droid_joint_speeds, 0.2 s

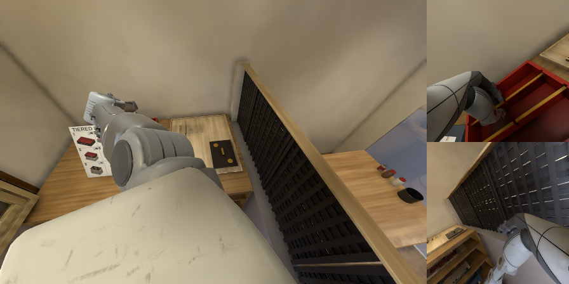R joints -59 5 10 138 91 -68 -27, 137 -165 125, 0 85 -52, 99 8 14, 104, tips 9 -10 133, 25 112 135, 6 113 135, -11 113 131. L joints -42 72 -3 39 132 -19 -16, -69 982 87, -1 1 -100, -29 -96 -1, 13, tips 16 -36 134, 25 -66 135, 6 -65 135, -12 -47 60. Torso joints 917. Base. Head 64 48. Camera 82 74 764, 29 60 -75, 90 -43 0

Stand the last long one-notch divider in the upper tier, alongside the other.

[0.00, 0.00, 0.01, -0.01, 0.01, 0.00, 0.00, 0.00, 0.000, 0.000, 0.000, 0.000, 0.000, 0.000, 0.000, 0.000, 0.000, 0.000, 0.000, 0.000, -0.62, 0.27, 0.13, 0.55, 0.24, 0.17, 0.20, 0.88, 0.000, 0.000, 0.000, 0.000, 0.000, 0.000, 0.004, -0.005, 0.005, 0.000, 0.000, 0.000, 0.000, 0.000, 0.000, 0.00, 0.00, 0.00]
